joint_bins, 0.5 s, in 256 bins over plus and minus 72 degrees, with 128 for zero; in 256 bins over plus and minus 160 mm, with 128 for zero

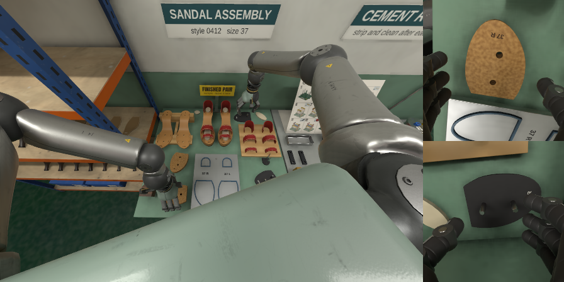R joints 90 36 -124 52 -62 20 42, 634 -430 65, -1 -1 -100, 35 94 -1, 66, tips 0 -43 145, 23 40 146, 0 40 146, -23 40 146. L joints 93 15 -125 130 -62 -19 7, 298 89 59, 0 1 -100, 98 -21 0, 99, tips 0 59 145, 23 -57 147, 0 -57 147, -23 -57 147. Torso joints 832. Base. Head -19 58. Camera 121 -24 704, 50 -17 -85, -33 -94 0

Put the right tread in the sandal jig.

124 127 129 125 132 128 128 132 128 128 128 128 128 128 128 128 128 128 128 128 128 128 128 128 128 128 128 201 128 128 128 128 128 128 128 128 128 128 128 128 128 128 128 128 128 128
